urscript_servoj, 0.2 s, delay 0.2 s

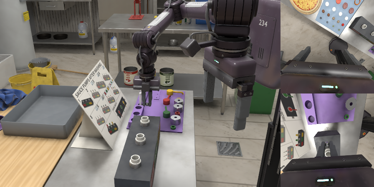R joints 81 67 -98 110 -76 -9 69, 409 -306 980, 0 0 -100, -90 44 0, 14. L joints -19 139 27 99 -81 45 123, 457 343 1297, 0 0 -100, 0 -100 0, 110. Torso joints 860. Base. Camera 774 817 1601, -26 -86 -44, -96 29 -2
servoj([1.4113, 1.1712, -1.7107, 1.9258, -1.3212, -0.1617, 1.1967]) # right
rq_move(222) # right
servoj([-0.3240, 2.4345, 0.4764, 1.7231, -1.4119, 0.7919, 2.1462]) # left
rq_move(0) # left
set_torso([0.860])
set_base([0.000, 0.000, 0.0000])

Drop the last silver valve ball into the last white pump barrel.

servoj([1.4463, 0.9451, -1.7921, 1.8251, -1.2728, -0.1542, 1.3227]) # right
rq_move(232) # right
servoj([-0.3200, 2.4318, 0.4775, 1.7286, -1.4130, 0.7909, 2.1492]) # left
set_base([0.000, 0.000, 0.0002])
